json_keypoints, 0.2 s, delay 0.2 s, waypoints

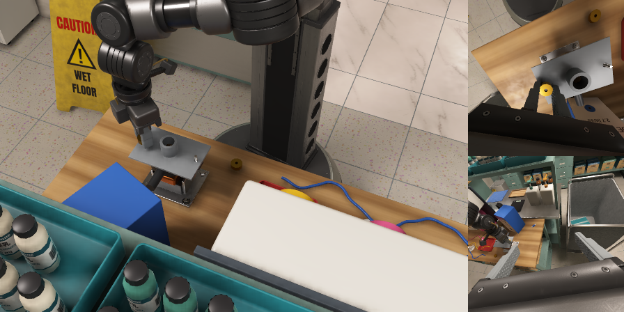R 443 -372 428, 74 34 -58, 42 -91 -1, 110. L 529 -3 123, 0 1 -100, 44 90 1, 23. Camera 1029 536 972, -51 -33 -79, -54 84 -1
{"right": {"points": [354.4, -413.4, 498.1, 415.8, -313.2, 428.7, 470.0, -431.4, 427.7]}, "left": {"points": [529.5, -3.6, 243.1, 538.9, 16.6, 123.2, 519.8, -22.2, 123.0]}}

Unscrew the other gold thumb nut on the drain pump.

{"right": {"points": [353.7, -412.8, 497.7, 416.5, -313.4, 428.4, 469.0, -432.3, 427.4]}, "left": {"points": [528.8, -3.9, 243.1, 540.8, 20.3, 123.3, 517.9, -26.6, 122.9]}}
